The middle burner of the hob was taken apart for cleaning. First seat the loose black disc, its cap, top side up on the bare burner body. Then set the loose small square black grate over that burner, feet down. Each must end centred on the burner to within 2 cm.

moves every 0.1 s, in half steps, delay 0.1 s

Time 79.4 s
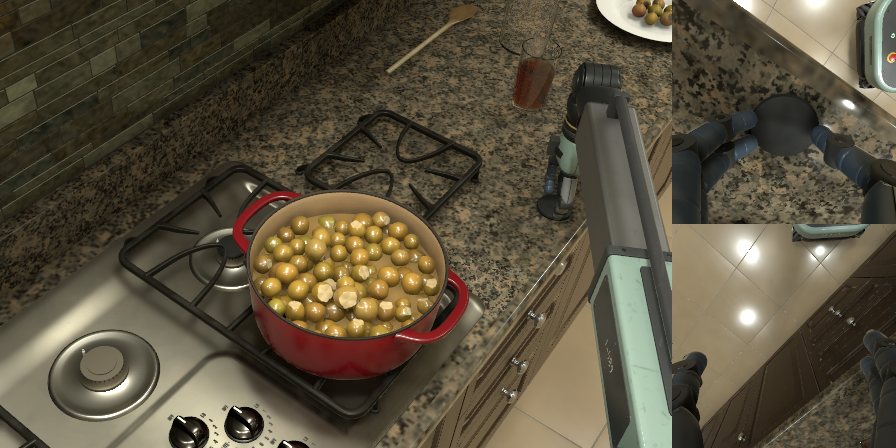C545 R688689480500600500401500486126t500425646i512574647m488574647e685636457 L610740508500600501488501401042t500529645i512471646m488471646e607678482

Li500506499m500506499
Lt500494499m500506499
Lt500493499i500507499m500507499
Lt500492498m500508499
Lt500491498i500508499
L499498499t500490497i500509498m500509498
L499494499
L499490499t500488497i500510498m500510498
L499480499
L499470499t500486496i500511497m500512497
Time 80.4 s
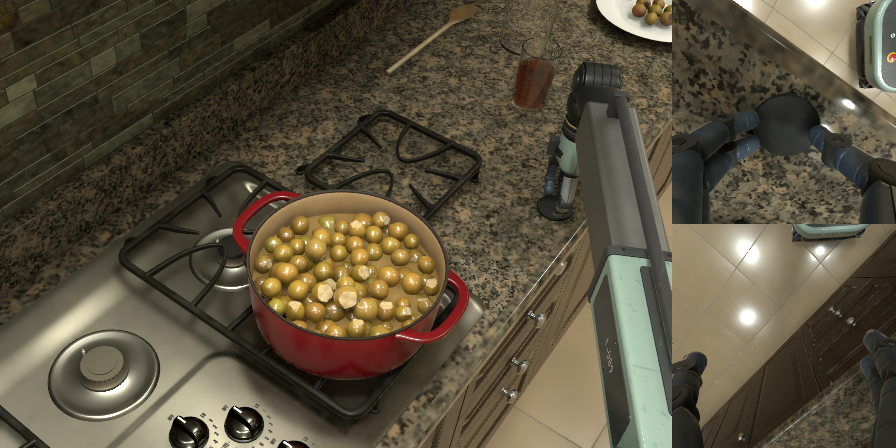C545 R688689480500600500401500486126t500425646i512574647m488574647e685636457 L609739508500600501488501401041t500529645i512471646m488472647e607677482

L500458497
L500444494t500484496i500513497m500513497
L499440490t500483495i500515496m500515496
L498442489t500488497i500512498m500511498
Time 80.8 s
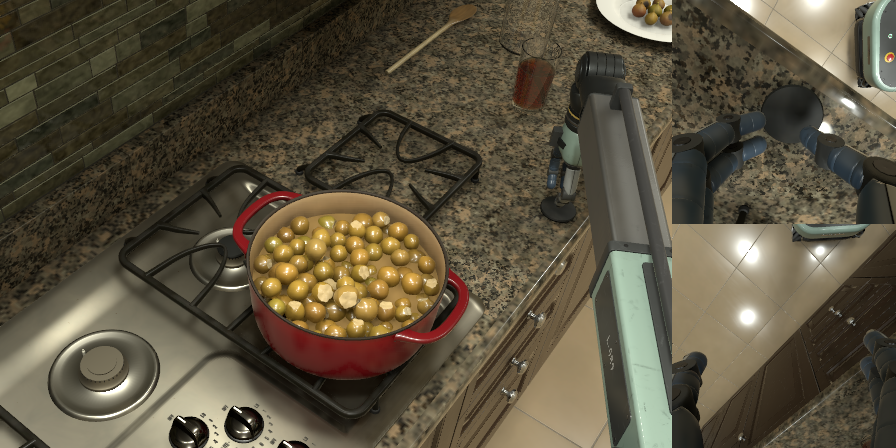C545 R688689480500600500401500486126t500425646i512574647m488574647e685636457 L609732507500600501488501401017t500516642i512482644m488482644e607671481

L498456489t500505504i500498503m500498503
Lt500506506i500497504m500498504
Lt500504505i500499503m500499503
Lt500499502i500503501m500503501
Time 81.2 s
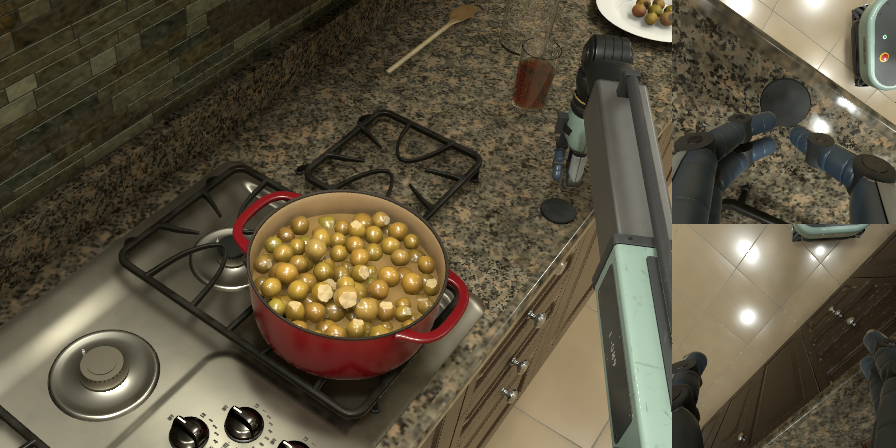C545 R688689480500600500401500486126t500425646i512574647m488574647e685636457 L609726506500600501488501401015t500516645i512484646m488485646e606666480

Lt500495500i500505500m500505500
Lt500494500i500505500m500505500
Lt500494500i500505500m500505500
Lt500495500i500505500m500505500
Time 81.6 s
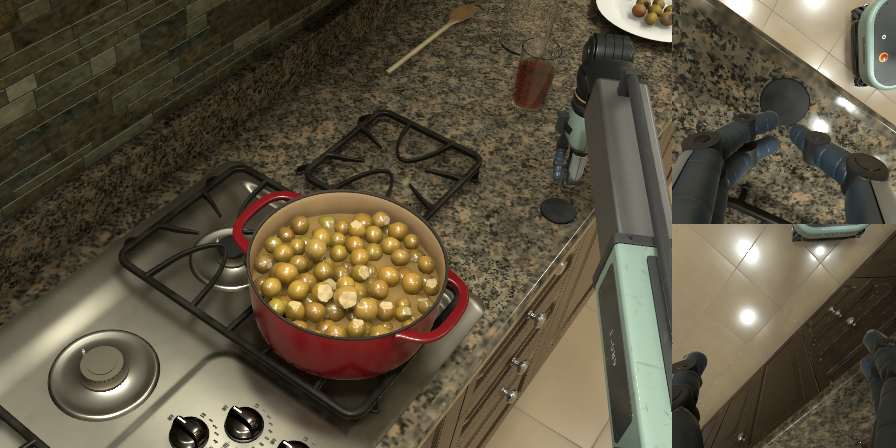C545 R688689480500600500401500486126t500425646i512574647m488574647e685636457 L609726506500600501488501401005t500511646i512489647m488490647e606666480

L500500500t500508500i500493500m500492500
L500504500t500522500i500479500m500479500
L501510499t500524500i500478500m500477500
L501514499i500484500
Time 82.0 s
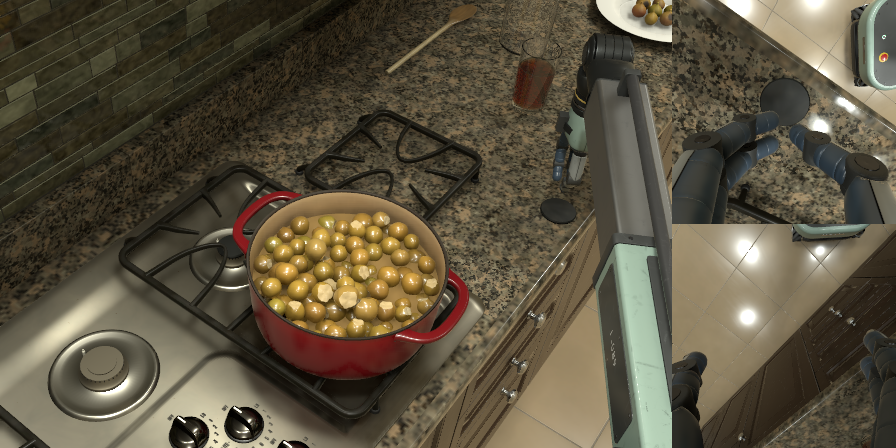C545 R688689480500600500401500486126t500425646i512574647m488574647e685636457 L609726506500600501488501401017t500517646i512484647m488484647e606666480

L501514499i500492500
L500514500
L500514500
L503516500
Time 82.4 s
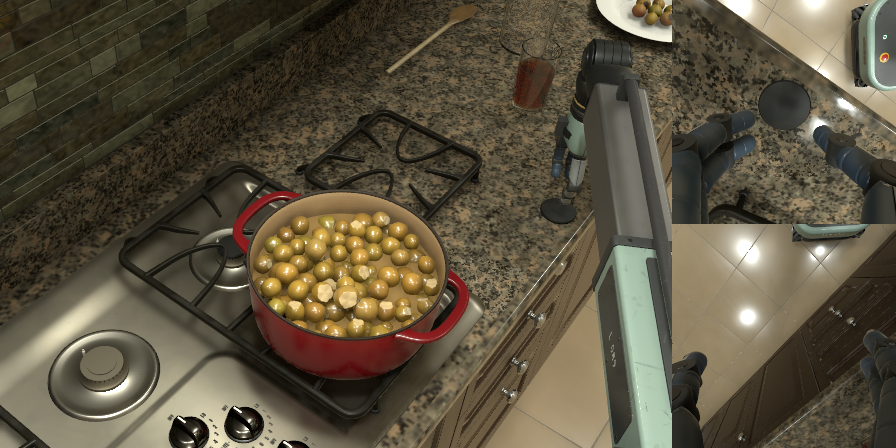C545 R688689480500600500401500486126t500425646i512574647m488574647e685636457 L610729506500600501488501401049t500534646i512468647m488468647e607669480

L503516500
L503516500
L501514499
L501514499
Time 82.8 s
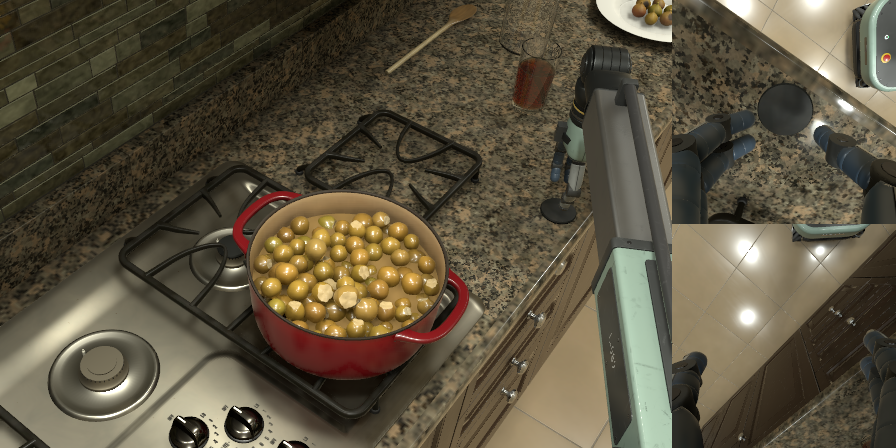C545 R688689480500600500401500486126t500425646i512574647m488574647e685636457 L610732506500600501488501401049t500534646i512468647m488468647e607672480

L501514499
L500514500
L500514500
L500516500
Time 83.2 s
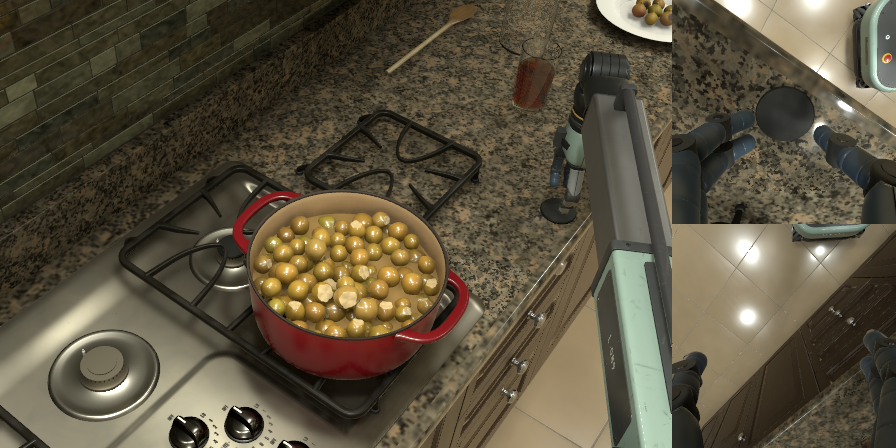C545 R688689480500600500401500486126t500425646i512574647m488574647e685636457 L610734506500600501488501401049t500534646i512468647m488468647e607674480

L501516499501500499500
L501516499
L501516499
L500514500
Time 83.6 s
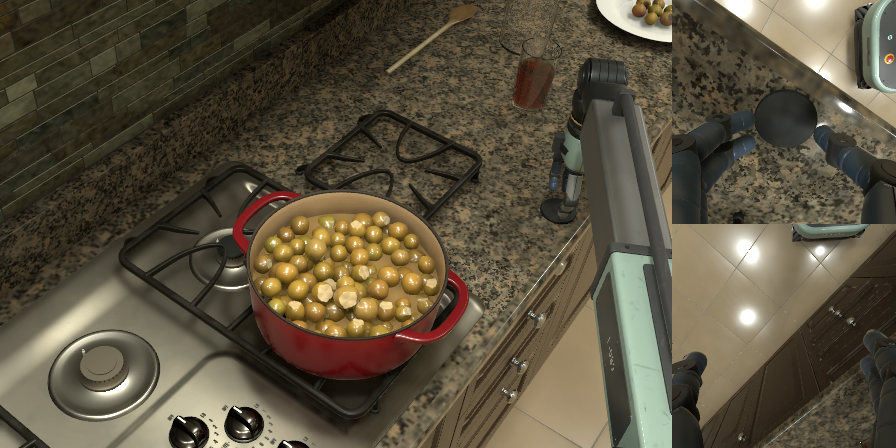C545 R688689480500600500401500486126t500425646i512574647m488574647e685636457 L611737506500600501488501401049t500534646i512468647m488468647e607676480

L500514500
L500514500
L500514500
hold
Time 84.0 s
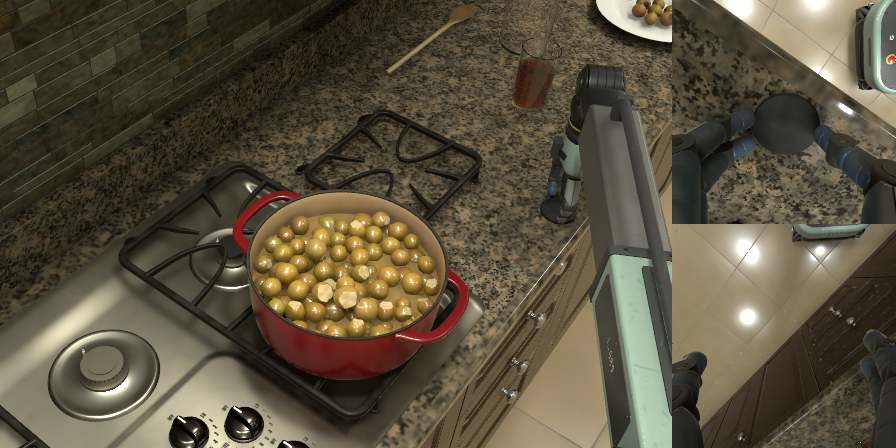C545 R688689480500600500401500486126t500425646i512574647m488574647e685636457 L611740506500600502488502401049t500534646i512468647m488468647e607678480

Lt500497500i500503500m500503500
Lt500495500i500505500m500506500
Li500505500
Lt500495500i500500499m500500499
Li500499500
Lt500494500
Lt500498499i500502500m500502500
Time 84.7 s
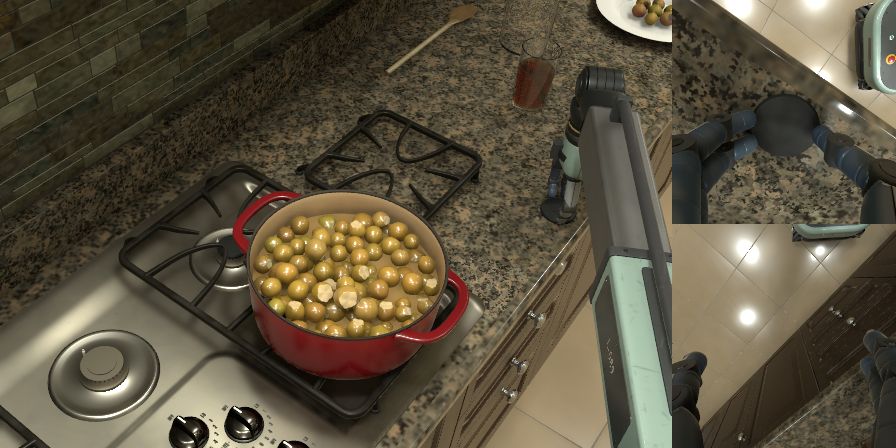C545 R688689480500600500401500486126t500425646i512574647m488574647e685636457 L611740506500600501488501401046t500532646i512469647m488469646e607678480

Lt500490497i500509498m500508499
Lt500481494i500515496m500515497
Lt500478494i500517496m500517496
Lt500479494
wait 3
L500504500
hold
L500502500
L500500500
L500496500
L500494500
L500490500
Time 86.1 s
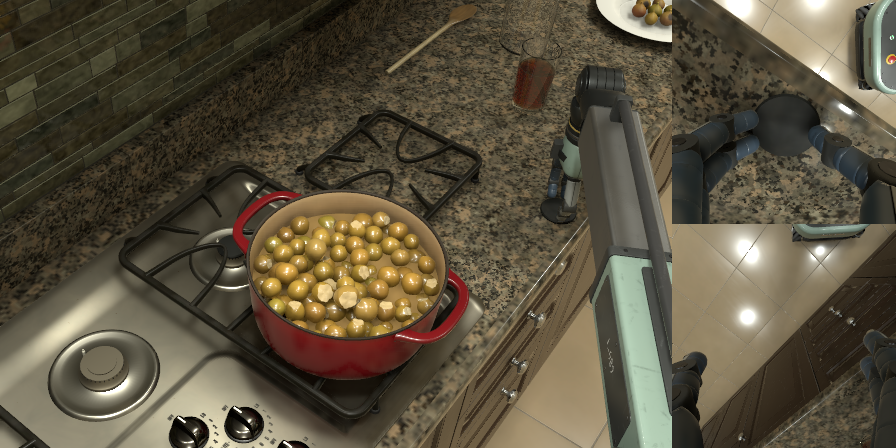C545 R688689480500600500401500486126t500425646i512574647m488574647e685636457 L611740506500600501488501401041t500529645i512471646m488471647e607678480

L499486499
L499482499
L499478499
hold
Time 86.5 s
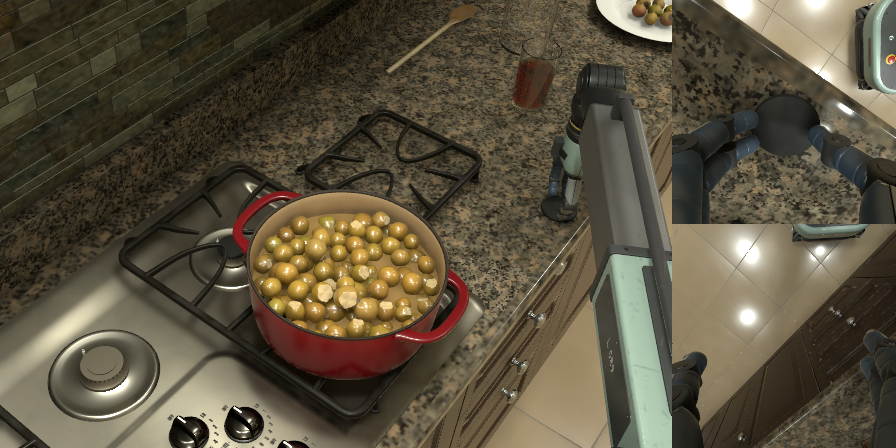C545 R688689480500600500401500486126t500425646i512574647m488574647e685636457 L611738506500600502488502401041t500529645i512471647m488471647e607676480

L500488500
hold
hold
hold
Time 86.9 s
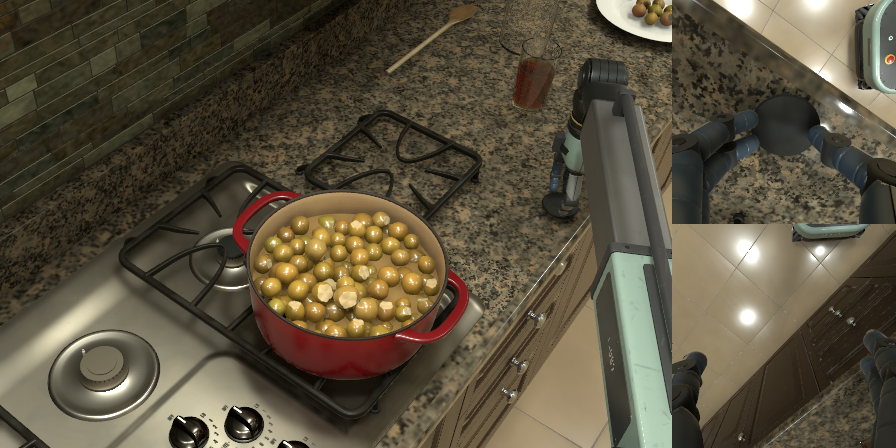C545 R688689480500600500401500486126t500425646i512574647m488574647e685636457 L611736506500600502488502401041t500529645i512471647m488471647e607675480

L494478497
L485456498
L460430498503502500500
L434416498506504500500
L407412498506504500500
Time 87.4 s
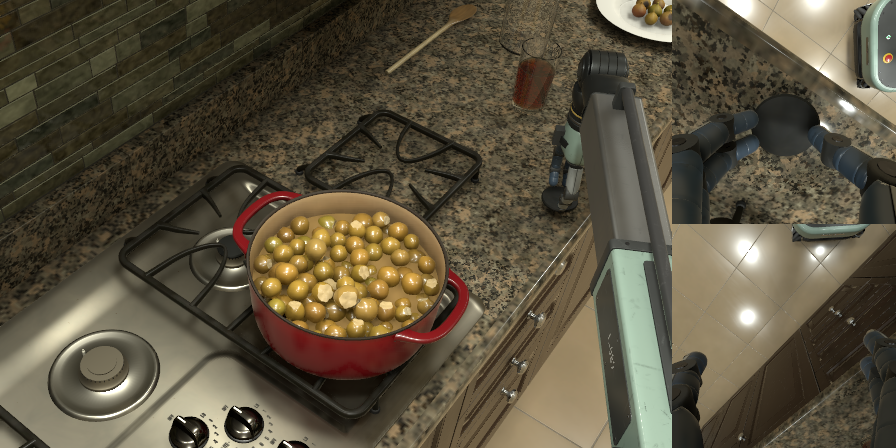C545 R688689480500600500401500486126t500425646i512574647m488574647e685636457 L607729506500600502487502401041t500529645i512471647m488471647e603668479

L391414496506506500500
L378422497507506502500
L373426494508506500500
L369432489508506503500
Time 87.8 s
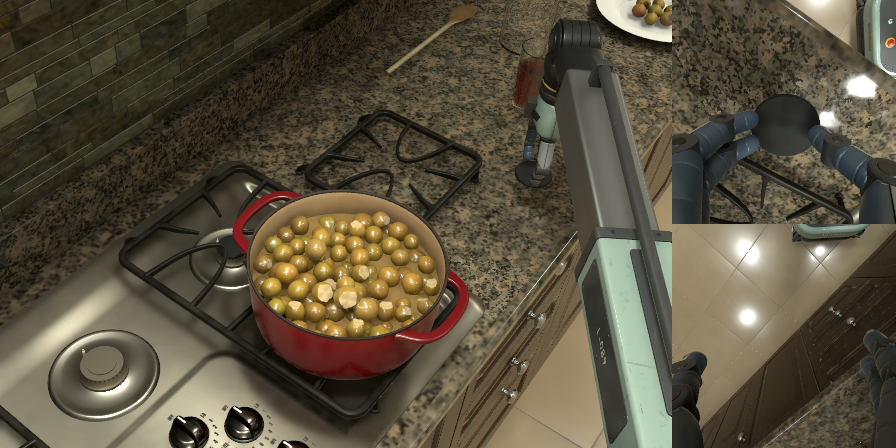C545 R688689480500600500401500486126t500425646i512574647m488574647e685636457 L590716505500600506484506401041t500529645i512471647m488471647e587657476

L366436486508506503500
L366440483507508505500
L366442481507508505500
L365444476507506505500
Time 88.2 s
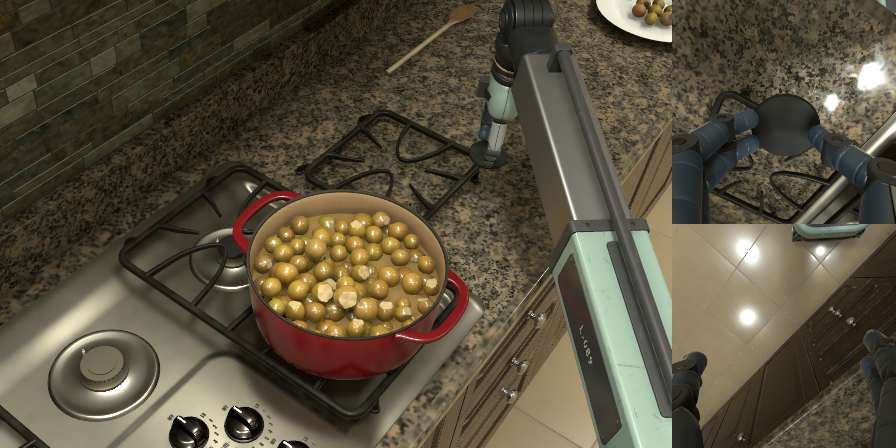C545 R688689480500600500401500486126t500425646i512574647m488574647e685636457 L571707503499599510481510402041t500529645i512471647m488471647e574651473

L365446474507506505500
L364450469505506506500
L364452466504506507500
L366456462503506506500
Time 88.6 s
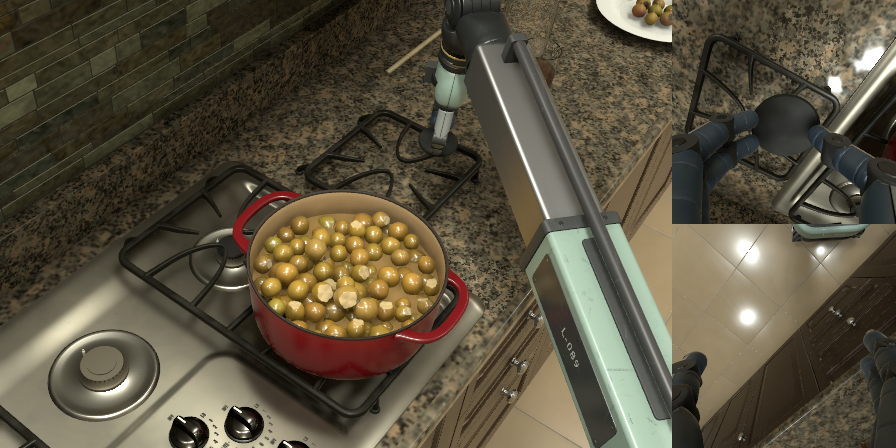C545 R688689480500600500401500486126t500425646i512574647m488574647e685636457 L547698499497599514476513404041t500529645i512471647m488471647e552642466

L365458458503506506500
L366462454503508506500
L365468449501508507500
L368474444500508508500
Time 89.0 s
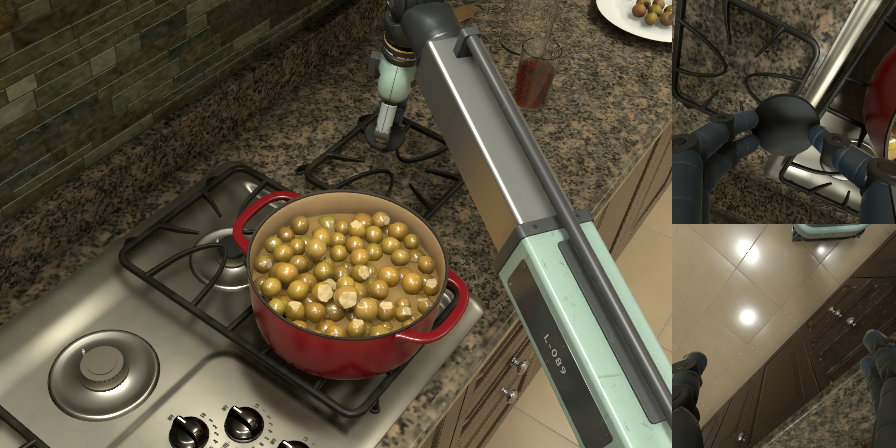C545 R688689480500600500401500486126t500425646i512574647m488574647e685636457 L525692492495599516472514405041t500529645i512471647m488471647e535637459

L369478438498506507500
L372484433498506507500
L373488429497506506500
L375494424497506506500
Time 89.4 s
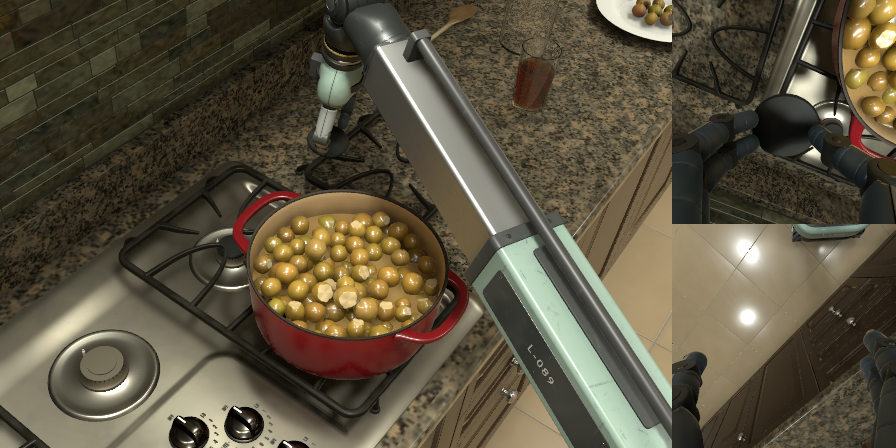C545 R688689480500600500401500486126t500425646i512574647m488574647e685636457 L504688482492598516468512406041t500529645i512471647m488471647e519635450

L376498420496506504500
L381502416496508504500
L384506411494508503500
L388510407494508503500
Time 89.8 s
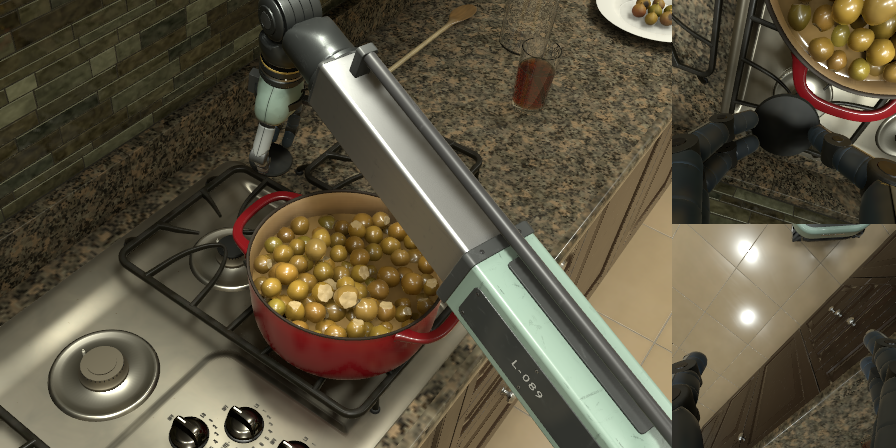C545 R688689480500600500401500486126t500425646i512574647m488574647e685636457 L484689468490599514464509407041t500529645i512471647m488471647e503635440

L391514404494506503500
L394516401493506501500
L397518399493506501500
L400522396492506500500
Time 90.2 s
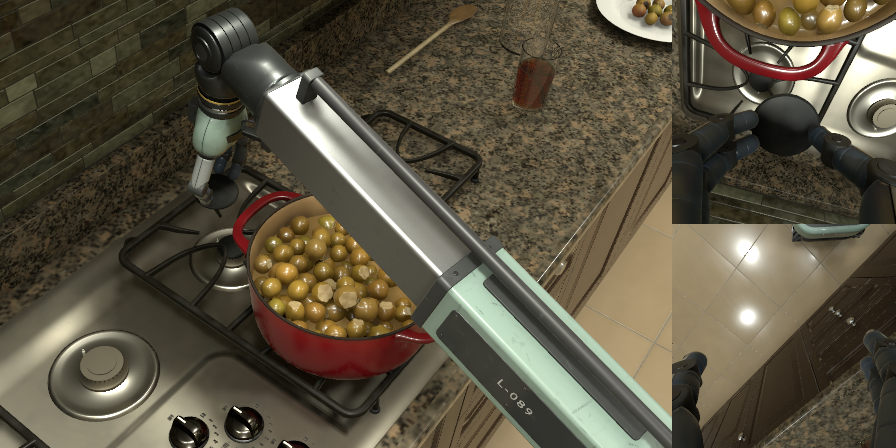C545 R688689480500600500401500486126t500425646i512574647m488574647e685636457 L468691455490599511461507408041t500529645i512471647m488471647e492637431

L406528393492506500500
L408534392492508497500
L413542392490508495500
L417554394490506492500
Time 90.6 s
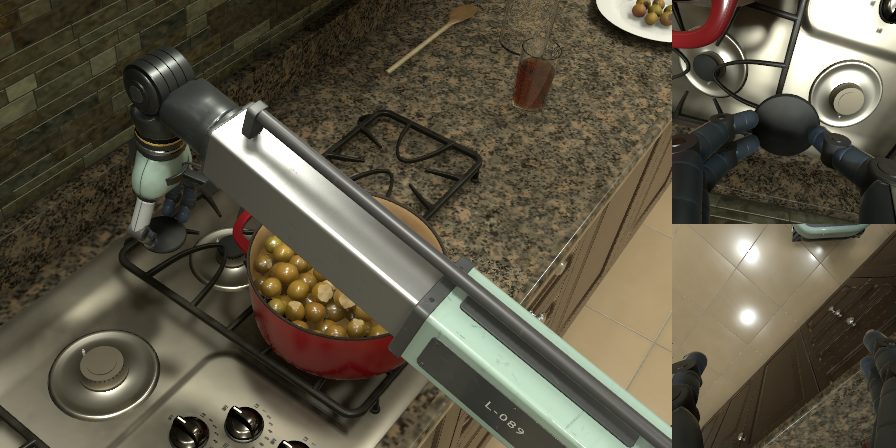C545 R688689480500600500401500486126t500425646i512574647m488574647e685636457 L451696435492599507457503410041t500529645i512471647m488471647e474642415

L424566401489506491500
L436582415491504490500
L451588434492504491500
L470582457
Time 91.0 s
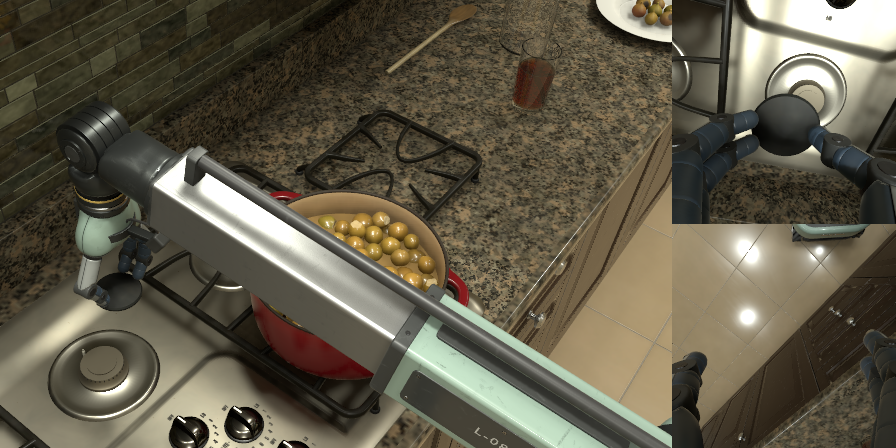C545 R688689480500600500401500486126t500425646i512574647m488574647e685636457 L440706421497600502454501411041t500529645i512471647m488471647e464649407

L484566477497502497500
L493540490
hold
L501504499
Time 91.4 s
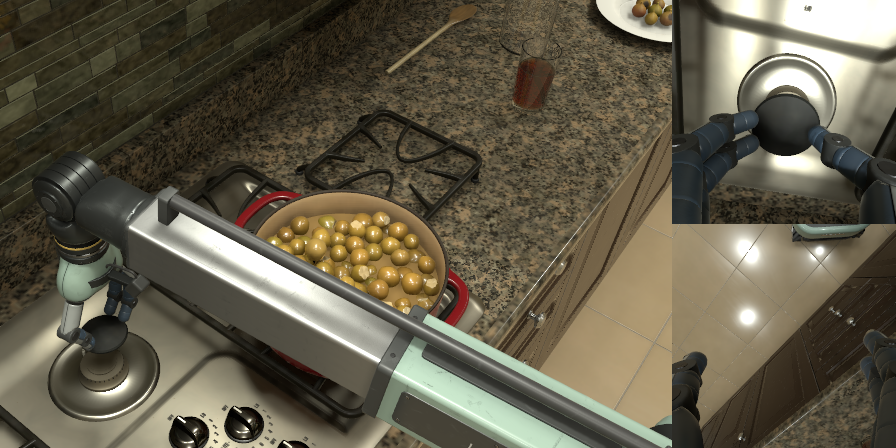C545 R688689480500600500401500486126t500425646i512574647m488574647e685636457 L436718415500600500453500412041t500529645i512471647m488471647e459659403

hold
hold
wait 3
L504496502
hold
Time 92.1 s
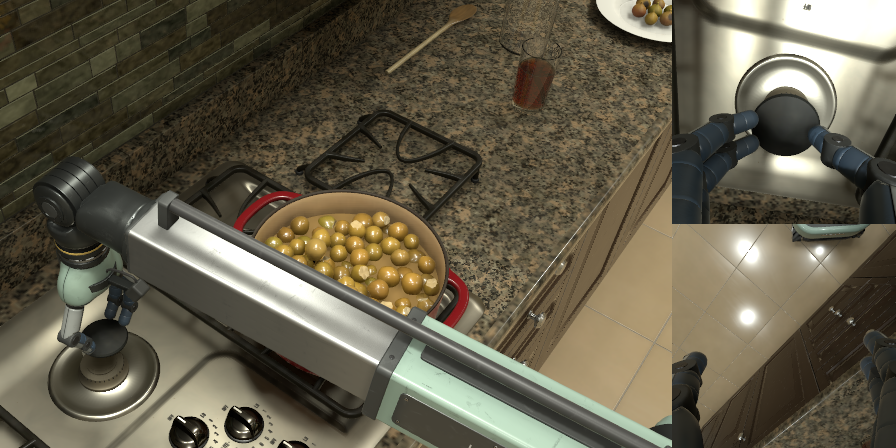C545 R688689480500600500401500486126t500425646i512574647m488574647e685636457 L436719415500600500453500412041t500529645i512471647m488471647e459660403

hold
hold
hold
L496518501
L490538504501500501500
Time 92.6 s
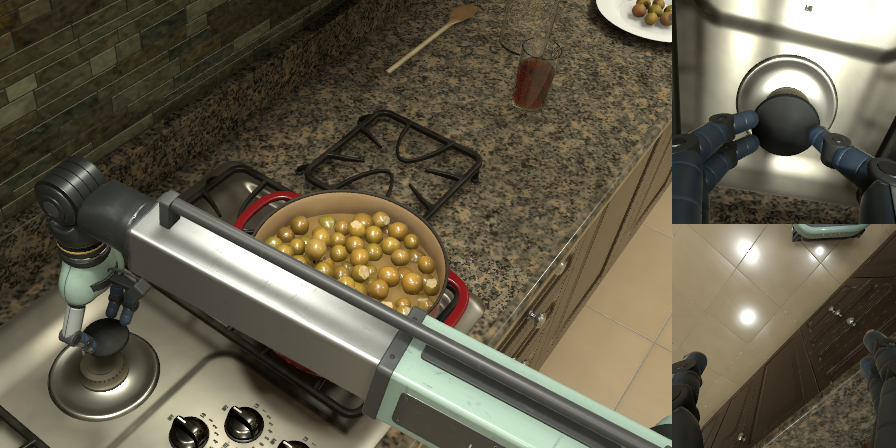C545 R688689480500600500401500486126t500425646i512574647m488574647e685636457 L436719415500600500453500412041t500529645i512471647m488471647e459660403

L486562505503500503500
L484572506503500506500
L487566506
L493552504t500480493
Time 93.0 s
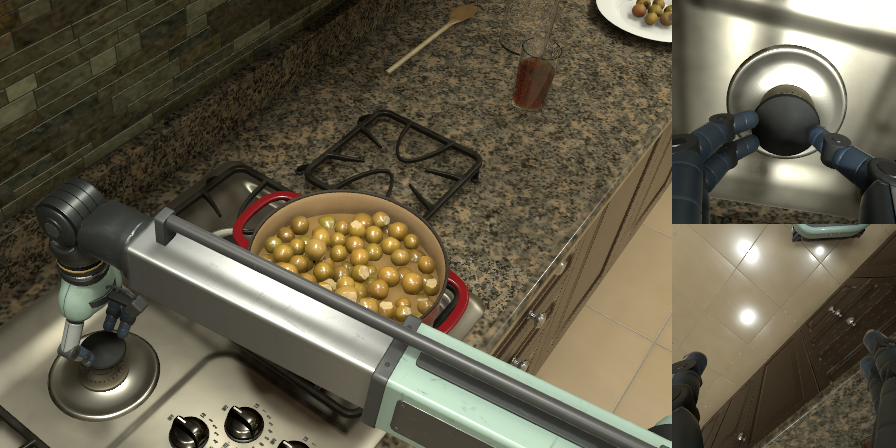C545 R688689480500600500401500486126t500425646i512574647m488574647e685636457 L434730416498600501453500412041t500529645i512471647m488471647e458670404

L497532503t500486496i500511497m500511497
L500518500t500498499i500502499m500501499
Lt500506500i500495500m500495500
Lt500508500i500494500m500493500
